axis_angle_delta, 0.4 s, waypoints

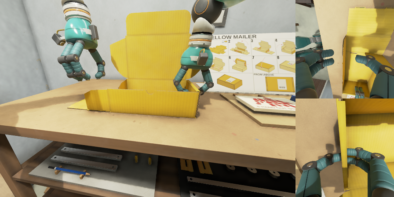R 565 -59 37, 1 6 -100, -3 100 6, 4, tips 0 -13 129, 12 8 131, -12 8 130. L 478 227 96, -11 -13 -98, 99 0 -11, 47, tips 0 33 130, 12 -32 130, -12 -32 130. Base. Head 10 20. Camera 188 15 157, 93 16 -34, 17 -99 0

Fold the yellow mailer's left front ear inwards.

right position: 0.0 0.1 -0.1; rotation: 0.15 -0.10 -0.98 0.5; gripper: 0.0; thumb: 0.0 1.8 -1.4; index: 0.0 -1.6 -0.9; middle: 0.0 -1.6 -1.0
left position: 0.1 0.1 0.0; gripper: 4.8; thumb: 0.0 0.0 0.0; index: 0.0 0.0 0.0; middle: 0.0 0.0 0.0
base: 0.5 -4.2 0.0
